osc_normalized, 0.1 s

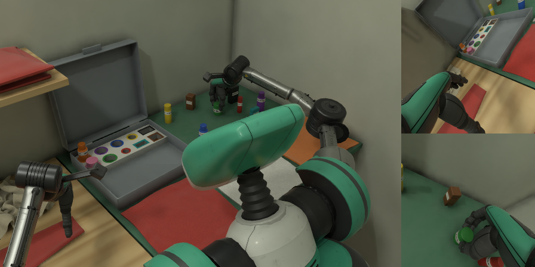R 751 -419 39, 1 0 -100, 96 -28 1, 26, tips 15 25 124, 24 66 126, 6 66 125, -10 40 60, -21 40 54. L 491 273 131, -1 0 -100, -92 40 1, 96, tips 15 12 123, 21 -106 124, 4 -106 125, -13 -107 122, -28 -104 102. Base. Camera -194 457 789, 63 -53 -56, -64 -77 0

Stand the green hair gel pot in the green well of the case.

[-0.003, 0.000, 0.046, 0.000, 0.000, 0.000, 0.76, 0.000, 0.000, 0.000, 0.000, 0.000, 0.000, 0.000, 0.000, 0.000, 0.000, 0.000, 0.000, -0.002, 0.005, -0.007, 0.000, 0.000, 0.000, 0.000, 0.000, 0.000, -1.00, 0.000, 0.000, 0.000, 0.000, 0.000, 0.000, 0.000, 0.000, 0.000, 0.000, 0.000, 0.000, 0.000, 0.000, 0.000, 0.000, 0.000, 0.000]
